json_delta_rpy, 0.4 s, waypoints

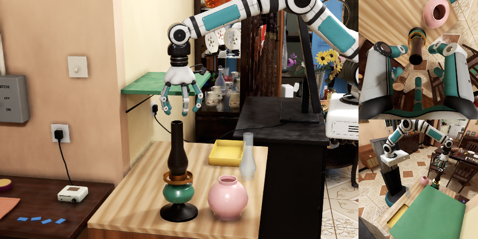R 642 278 396, 0 0 -100, 0 100 0, 81, tips 0 -49 146, 46 -15 146, 28 39 146, -28 39 146, -46 -15 146. Base. Camera 116 1706 803, 33 -90 -28, -94 -34 -2

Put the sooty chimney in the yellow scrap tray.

{"arm": {"position": {"x": 11.1, "y": 2.5, "z": -12.1}, "rotation": {"roll": 0.1, "pitch": -0.4, "yaw": 0.0}, "grip": 0.52, "thumb": {"thumb_x": 0.0, "thumb_y": -0.2, "thumb_z": 0.0}, "index": {"index_x": -0.1, "index_y": -0.1, "index_z": -0.1}, "middle": {"middle_x": -0.5, "middle_y": -0.5, "middle_z": -0.1}, "ring": {"ring_x": -0.4, "ring_y": 0.1, "ring_z": -0.1}, "little": {"little_x": 0.5, "little_y": 0.1, "little_z": 0.0}}}
